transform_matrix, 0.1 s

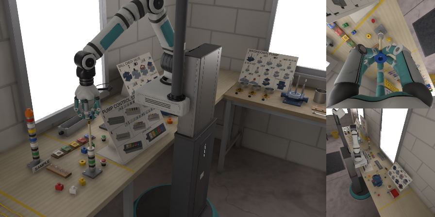R 208 498 1095, 0 0 -100, 2 100 0, 24, tips 0 -20 146, 20 -7 146, 12 16 146, -12 16 146, -20 -7 146. Base. Camera -692 1415 1744, 45 -78 -43, -86 -51 4
matrix: -1.000 0.021 0.000 0.208 0.021 1.000 0.002 0.498 0.000 0.002 -1.000 1.095; gripper: 0.024; thumb: 0.000 -0.020 0.146; index: 0.020 -0.007 0.146; middle: 0.012 0.016 0.146; ring: -0.012 0.016 0.146; little: -0.020 -0.007 0.146
base: 0.000 0.000 0.000

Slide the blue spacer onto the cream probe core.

matrix: -1.000 0.021 0.000 0.208 0.021 1.000 0.003 0.499 0.000 0.003 -1.000 1.084; gripper: 0.009; thumb: 0.000 -0.005 0.137; index: -0.001 0.000 0.134; middle: -0.002 -0.002 0.133; ring: 0.002 0.001 0.134; little: 0.001 -0.002 0.134
